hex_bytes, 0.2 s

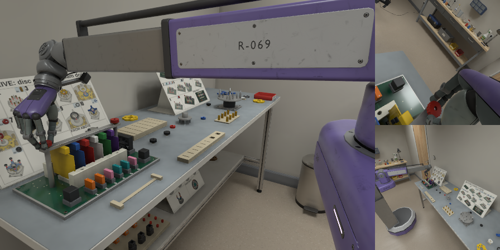R -350 255 608, 1 100 0, -16 0 -99, 20, tips 14 28 121, 24 63 123, 6 64 123, -8 31 77, -18 32 69. Base. Camera 394, 1 32 95, 100 -2 0

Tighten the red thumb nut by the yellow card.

7F57FF7F77FC7F8D7FF4281287D7AE7F67B77D97FD7B17CD8017FB7EA80A7F77E5800800800
